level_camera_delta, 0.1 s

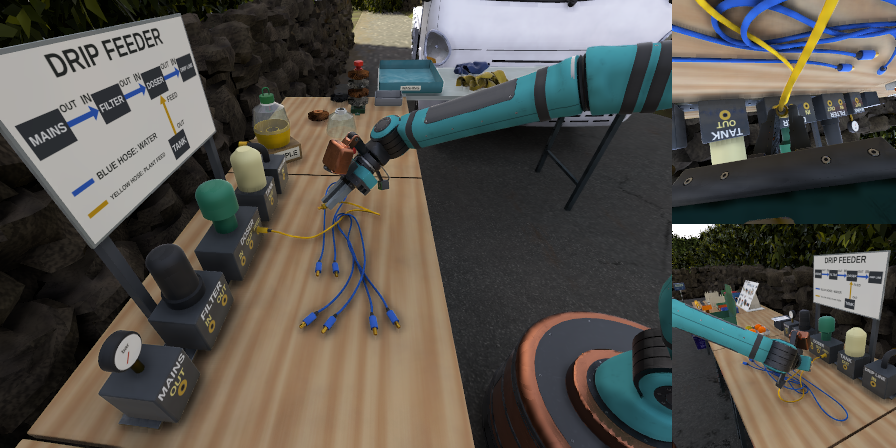R -34 442 620, -72 57 -39, 48 -1 -88, 13. Camera 1308, -2 64 77, 100 4 0

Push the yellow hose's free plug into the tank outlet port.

R467503524501523500487
